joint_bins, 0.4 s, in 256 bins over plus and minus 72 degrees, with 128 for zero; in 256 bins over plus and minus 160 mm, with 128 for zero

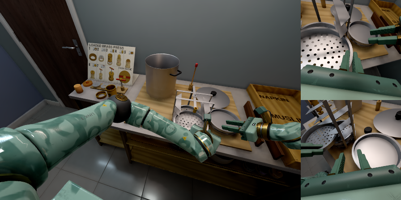R joints 81 46 -105 76 -37 31 -89, 591 -187 928, 38 72 -58, 89 -46 0, 36. L joints 74 3 -104 89 34 -83 -61, 522 -98 923, 78 -23 -57, -28 -96 1, 9. Torso joints 369. Base. Camera 133 31 1412, 68 27 -68, 37 -93 0

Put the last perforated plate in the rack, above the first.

128 128 128 128 128 128 128 82 130 128 127 119 126 140 122 0 128 128 128 128
